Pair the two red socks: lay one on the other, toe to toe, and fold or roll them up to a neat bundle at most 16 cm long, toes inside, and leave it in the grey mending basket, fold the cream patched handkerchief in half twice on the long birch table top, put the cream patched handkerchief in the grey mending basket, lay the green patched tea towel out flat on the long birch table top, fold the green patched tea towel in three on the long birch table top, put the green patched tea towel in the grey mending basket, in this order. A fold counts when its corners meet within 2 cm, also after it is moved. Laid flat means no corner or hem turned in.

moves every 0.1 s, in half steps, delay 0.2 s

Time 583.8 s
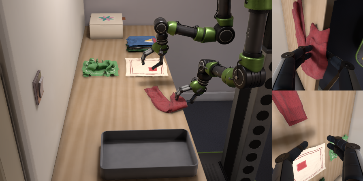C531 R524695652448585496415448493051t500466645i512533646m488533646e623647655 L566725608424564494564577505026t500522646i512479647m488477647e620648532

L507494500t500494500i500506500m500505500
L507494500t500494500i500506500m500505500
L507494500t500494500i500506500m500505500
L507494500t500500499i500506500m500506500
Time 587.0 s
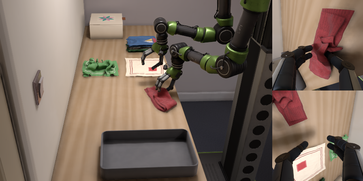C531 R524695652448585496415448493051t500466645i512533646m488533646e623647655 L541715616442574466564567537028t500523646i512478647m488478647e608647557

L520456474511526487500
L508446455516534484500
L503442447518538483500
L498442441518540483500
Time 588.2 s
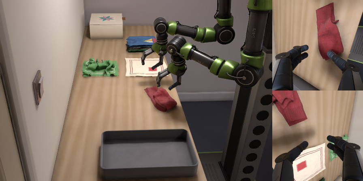C531 R524695652448585496415448493051t500466645i512533646m488533646e623647655 L542696596456589513590543509050t500534646i512467647m488467647e622648540

L503500501500500500500
hold
hold
R501506490496498498500 L497506502502504499500
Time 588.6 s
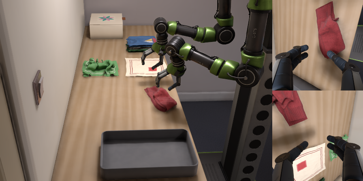C531 R524695652448585496415448493051t500466645i512533646m488533646e623647655 L542696595457589514590542507050t500534646i512467647m488467647e623648540

R499518479491496496500 L494514506504510500500
R497534460482490492500 L487528513509520499500
R497548444475486489500 L481542516512528500500
R494560431470484488500 L476552519516534500500
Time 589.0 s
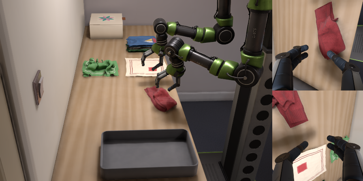C531 R524696650449586493414449494051t500466645i512533646m488533646e623647655 L541698595458589517591542504050t500534646i512467647m488467647e622648541

R494566427467482487500 L476556521516536500500
R495568433470484488500 L479560519516532500500
R497566444475486489500 L482560517513526499500
R498562462482490492500 L490558511509518499500
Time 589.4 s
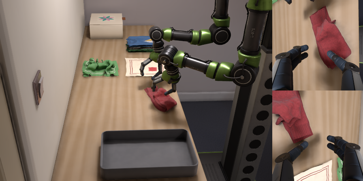C531 R523707638457587474411454494051t500466645i512533646m488533646e618648655 L537706599463587532590542490050t500534646i512467647m488467647e619648543

R501554478 L494552506
R502538492 L499538503
R503522498 L500524500
R503510501 L502510499
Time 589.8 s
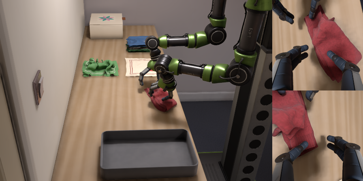C531 R522717632463585463410458493051t500466645i512533646m488533646e612648655 L535716601467585541589542483050t500534646i512467647m488467647e615649545

hold
hold
Rt500497501 L500504500
Rt500496501 Lt500503500
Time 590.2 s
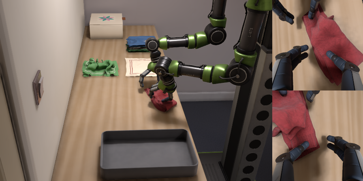C531 R523719632463585463410458493048t500468645i512533646m488533646e612648655 L535718601467585541589542483048t500532645i512467647m488467647e614648545

hold
R499504498t500495501 Lt500504501
R498504497501498502500 L502504499t500504501
R495504487501492502500t500495501 L506504494501496502500
R491504473501484502500 L514504485501490502500t500505501
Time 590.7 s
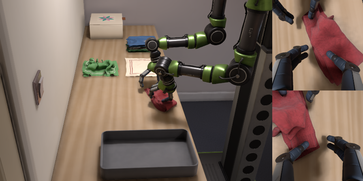C531 R522719632463585463409458493048t500468645i512533646m488533646e612648655 L535718601468585541589542483048t500532645i512467647m488467647e614649545

R490504455501474502500t500494501 L525506476500484500500
R488504437500466500500t500494502 L536506467498480501500t500506501
R490504424498460501500 L540504462498478501500
R493506418498458501500t500494502 L546504459500476500500t500507501
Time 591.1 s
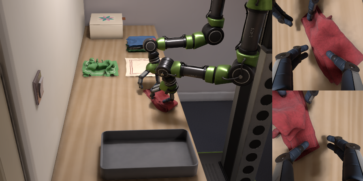C531 R521719627467585460411458484049t500467645i512533646m488533646e609649655 L537718599465585539590542489047t500532645i512467647m488467647e617649544

R498506415499458503500 L546504459500476500500t500508501
R503506415499460503500t500493501 L547504461500476500500
R507506414498462501500 L545504462498478501500t500509502
R513506416498464501500 L545504462500480500500
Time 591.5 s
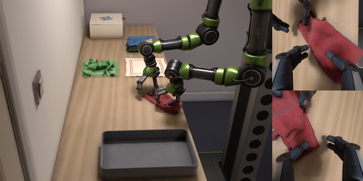C531 R520719614478585453417458463049t500467646i512533646m488533646e601648653 L544718593460585534591542501048t500532645i512467647m488467647e626648540

R515506424500470500500 L541504464500482500500t500509501
R517506434501474502500 L536506470500484500500t500509501
R514500452498482501500 L527500479
R510490473t500494501 L518490487498494501500
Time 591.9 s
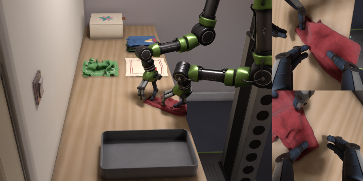C531 R521718600488586450426458447050t500466646i512533646m488533646e595647650 L550718587456585529590542511049t500533646i512467647m488467647e636646536

R506476490498496501500 L512474493t500509501
R503458501499502503500 L510460497497498502500t500507500
R503450512503510505500t500499500 L514454501492496507500t500513499i500491500m500492500
R503452528510518508500t500504499 L523462503486492511500i500486500m500486500
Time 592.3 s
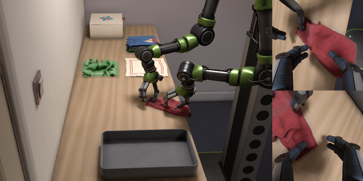C531 R523716596491585449429458443055t500461647i512533646m488533646e593647648 L553716584455585527589542515056t500540647i512467647m488467647e640645535

R502460543513528511500t500505499 L534474503480488517500t500506499i500487500
R501468553517534513500 L540486502477486520500t500500499
R500474558520538514500 L543492502476484521500t500498500
R501476560521540516500 L543496502474484522500
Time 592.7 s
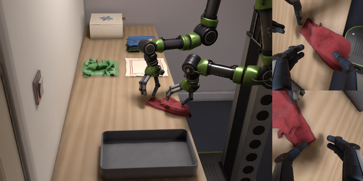C531 R522709601481587455425458449052t500464646i512533646m488533646e598648650 L556710584449584517586549515078t500550645i512455647m488455647e643643530

R499476561521540516500t500501500 L543496502475484524500
R500476563518540515500 L543498502475486524500
R495474566515540514500 L540502502478490522500
R488472574513542513500 L538510501483494522500
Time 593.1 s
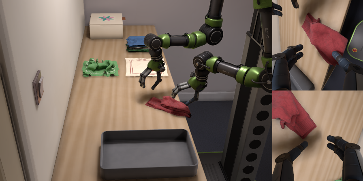C531 R522705611465589472419456462051t500465646i512533646m488533646e606649653 L563709584437577500577563514078t500548645i512453647m488453647e640641518

R483470582507542512500 L533520501488502519500
R480468588502542511500 L531528501493508516500
R481472581500538507500 L524530502497510511500
R484478563499530505500 L519524500499508510500
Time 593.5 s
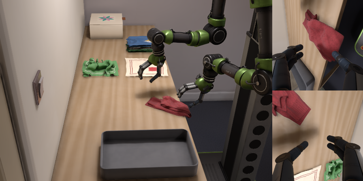C531 R519700624454588487415452479050t500466646i512533646m488533646e611649656 L569710584428568491568573509078t500548646i512453647m488453647e631641511

R489484541499518503500 L513516502
R496492521499510503500 L507508500499504503500
L503504501500502500500
L503500501
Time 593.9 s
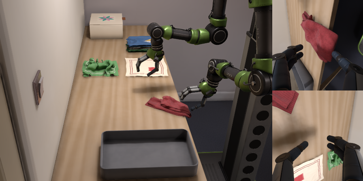C531 R516696635450586494414449494050t500466646i512533646m488533646e613648656 L572714584424564493564577505078t500548646i512453647m488453647e627640508

hold
hold
R502498515 L506516503
R503498533503498501500 L510534506
R505496555 L507556508
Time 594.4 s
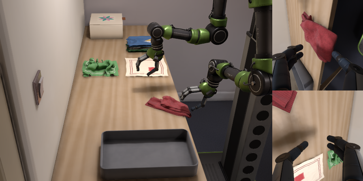C531 R516696635449586495414449495050t500466646i512533646m488533646e613648656 L572714584424564494564576505078t500548646i512453647m488453647e627640508

R509494569504498502500 L497564506
R508494572 L478554502
R509496567 L460534498t500496500i500504500m500504500
R507496554503500501500 L454514497t500495500i500505500
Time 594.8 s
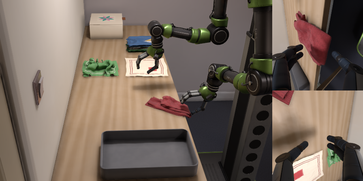C531 R517695643449586496414449494050t500466646i512533646m488533646e615648656 L573722585424564494564577505078t500548646i512453647m488453647e625642510

R507496543 L459504497t500495500i500505500m500504500
R505498527 L476498498t500495500i500505500m500505500
R504498519 L490496499t500495500i500505500
R502500511 L502494499t500495500i500505500m500505500
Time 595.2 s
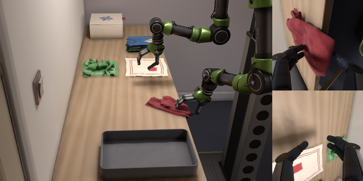C531 R518695653448585496415448493050t500466646i512533646m488533646e617648655 L566727585424565494564576505070t500544646i512457647m488456647e629643515

R501498509 L504494500t500495500i500505500m500505500
R502500508 L507494500t500495500i500505500m500505500
R502500508 L507494500t500495500i500505500m500505500
R502500508 L507494500t500495500i500505500m500505500
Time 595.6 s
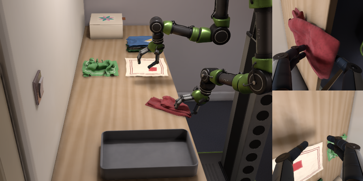C531 R518695656448585497415448492050t500466646i512533646m488533646e618648655 L565726585424565494564576505059t500538646i512463647m488461647e630643515

R502498508 L507494500t500495500i500505500m500505500
R502498508 Lt500495500i500505500m500506500
R502498508 L507496500t500495500i500505500m500506500
R502500508 L507496500t500495500i500505500m500506500
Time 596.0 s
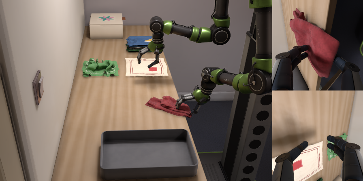C531 R518695657448585497415448493050t500466646i512533646m488533646e618648654 L566725585424564494564576505048t500532646i512468647m488467647e629643515

R503500510 L507494500t500495500i500505500m500506500
R503500510503500501500 L507494500t500495500i500505500m500506500
R502500508 L507494500t500495500i500505500m500506500
R502498508 L507494500t500495500i500505500m500506500
